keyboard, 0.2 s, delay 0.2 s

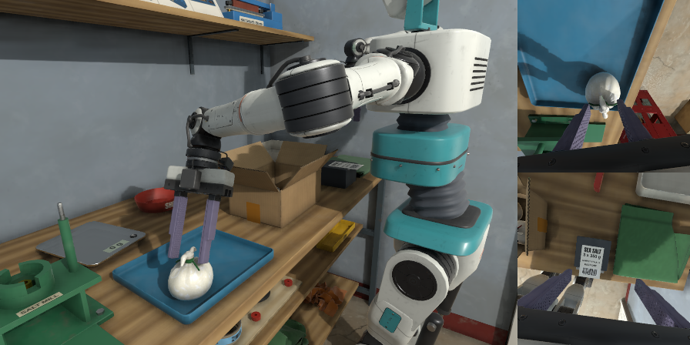R 348 158 1223, 0 100 0, 57 0 82, 128. L -143 317 541, -15 90 -41, 94 0 -34, 54. Base. Camera 400, -1 28 96, 100 3 0

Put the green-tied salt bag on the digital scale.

L> x40
